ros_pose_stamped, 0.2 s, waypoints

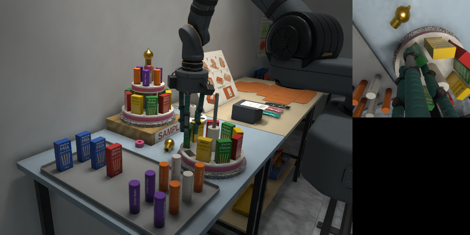R 539 -135 101, 1 -1 -100, 34 -94 1, 35. Base. Camera 103 573 447, 53 -77 -34, -82 -58 4
pose: {position: {x: 0.5388, y: -0.1351, z: 0.1008}, orientation: {x: 0.985, y: 0.172, z: 0.004, w: 0.006}}
gripper: {position: 0.0354}
base: {forward: 0.0000, left: 0.0000, turn_left: 0.000}

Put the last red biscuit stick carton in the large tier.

pose: {position: {x: 0.5399, y: -0.1333, z: 0.1173}, orientation: {x: 0.985, y: 0.170, z: 0.004, w: 0.006}}
base: {forward: 0.0000, left: -0.0001, turn_left: 0.000}
